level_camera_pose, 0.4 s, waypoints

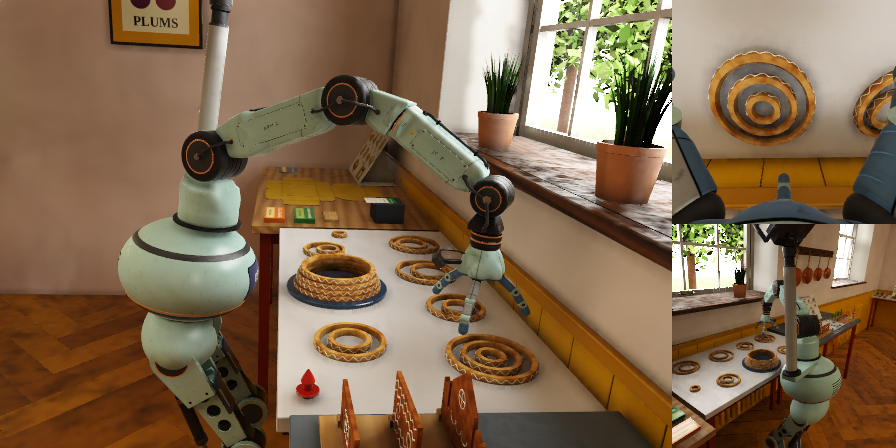R 307 476 1031, -2 100 0, 42 0 91, 142, tips 0 -107 129, 94 54 130, -93 54 131. Base. Camera 1359, 1 28 96, 100 -5 0
R577619508498600500542500591142t500500500i500500500m500500500 B500500500

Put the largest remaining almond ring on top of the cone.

R586627500499600500543500590142i500500499m499501499
